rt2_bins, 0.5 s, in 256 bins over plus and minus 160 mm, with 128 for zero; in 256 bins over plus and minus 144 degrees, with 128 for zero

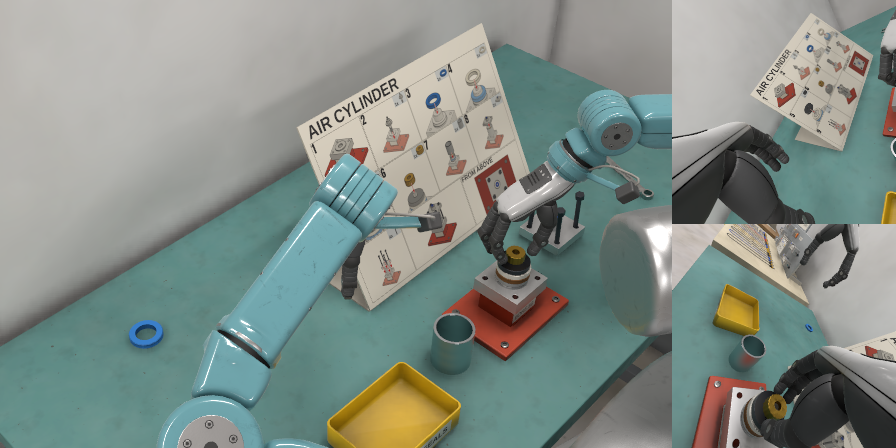R 515 -101 126, 0 -1 -100, 37 93 -1, 31, tips 16 24 124, 24 71 125, 6 71 125. L 526 191 231, 0 0 -100, -96 28 0, 63, tips 15 -8 125, 21 -86 126, 4 -86 126. Base. Camera -159 617 1005, 64 -40 -66, -52 -85 0

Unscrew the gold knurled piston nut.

0 128 128 127 128 128 84 168 127 128 128 128 128 128 129 128 128 128 128 128 128 128 128 86 128 128 128 128 128 128 128 128 128 128 128 128
